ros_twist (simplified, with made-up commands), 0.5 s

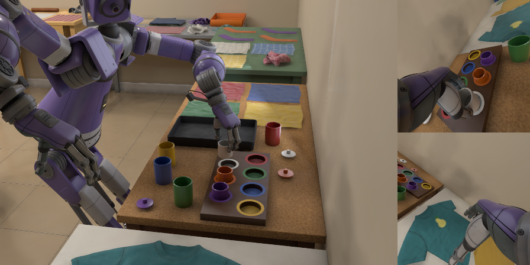R 228 -637 1119, 0 0 -100, 100 0 0, 96, tips 15 -12 123, 21 106 124, 4 106 125, -13 107 122. L 478 -58 894, 0 0 -100, -73 68 0, 43, tips 15 -17 124, 24 -75 126, 7 -75 125, -10 -43 56. Base. Camera 613 -1281 1541, -16 88 -44, 99 17 -2

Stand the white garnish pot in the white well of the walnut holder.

right_twist: {linear: {x: 0.000, y: 0.000, z: 0.000}, angular: {x: 0.00, y: 0.00, z: 0.00}}
right_gripper: {position: 0.096}
right_thumb: {thumb_x: 0.000, thumb_y: 0.000, thumb_z: 0.000}
right_index: {index_x: 0.000, index_y: 0.000, index_z: 0.000}
right_middle: {middle_x: 0.000, middle_y: 0.000, middle_z: 0.000}
right_ring: {ring_x: 0.000, ring_y: 0.000, ring_z: 0.000}
left_twist: {linear: {x: 0.015, y: -0.012, z: -0.045}, angular: {x: 0.01, y: 0.01, z: 0.01}}
left_gripper: {position: 0.028}
left_thumb: {thumb_x: 0.000, thumb_y: 0.000, thumb_z: 0.000}
left_index: {index_x: 0.000, index_y: 0.000, index_z: 0.000}
left_middle: {middle_x: 0.000, middle_y: 0.000, middle_z: 0.000}
left_ring: {ring_x: 0.000, ring_y: 0.000, ring_z: 0.000}
cmd_vel: {linear: {x: 0.000, y: 0.000}, angular: {z: 0.000}}
